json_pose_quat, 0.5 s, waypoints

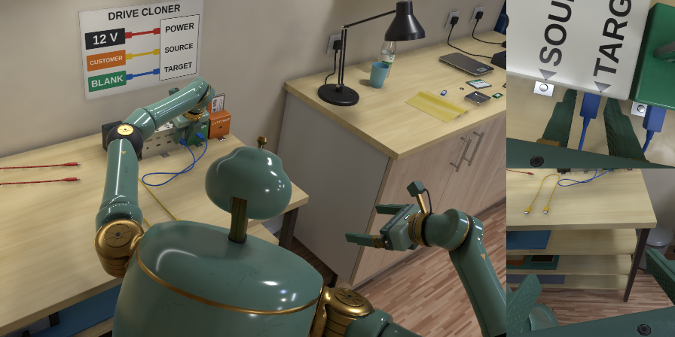R 360 -242 222, 41 76 -50, 91 -41 11, 110. L 736 360 52, 19 30 -93, 83 -56 -1, 30. Base. Camera -564 -185 938, 80 19 -57, 30 -95 12
{"right": {"position": [0.360, -0.242, 0.222], "rotation": [0.229, -0.711, -0.493, -0.445], "gripper": 0.110}, "left": {"position": [0.736, 0.360, 0.052], "rotation": [0.090, -0.868, -0.462, -0.158], "gripper": 0.030}, "base": [0.000, 0.000, 0.000]}

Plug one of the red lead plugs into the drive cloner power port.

{"right": {"position": [0.359, -0.242, 0.223]}, "left": {"position": [0.731, 0.353, 0.066], "rotation": [0.091, -0.868, -0.463, -0.157], "gripper": 0.036}}
